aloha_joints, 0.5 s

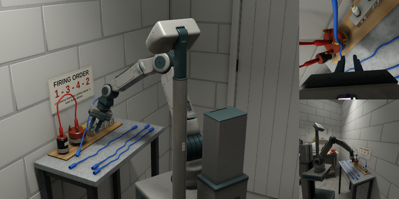R joints 8 27 34 104 5 33 29, 562 246 104, 20 39 -90, -15 -89 -42, 25. Torso joints 452. Base. Camera -1043 820 850, 82 -47 -33, -50 -87 -2
[0.135, 0.463, 0.600, 1.823, 0.080, 0.582, 0.511, 0.22, 0.452, 0.000, 0.000, 0.000]

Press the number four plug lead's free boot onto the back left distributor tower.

[-0.037, 0.486, 0.566, 1.800, 0.156, 0.666, 0.897, 0.22, 0.452, 0.000, 0.000, 0.000]
